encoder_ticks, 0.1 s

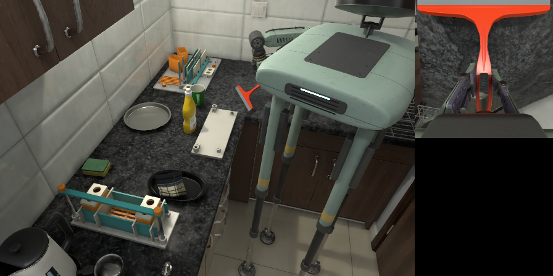R joints -28 110 -89 104 107 -102 -11, 350 440 103, 21 -17 -96, 62 78 -1, 28. Torso joints 613. Base. Camera -911 -192 907, 59 47 -65, 63 -78 0
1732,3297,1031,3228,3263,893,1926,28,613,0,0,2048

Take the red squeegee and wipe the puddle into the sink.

1720,3285,1019,3231,3244,909,1933,0,612,0,0,2048
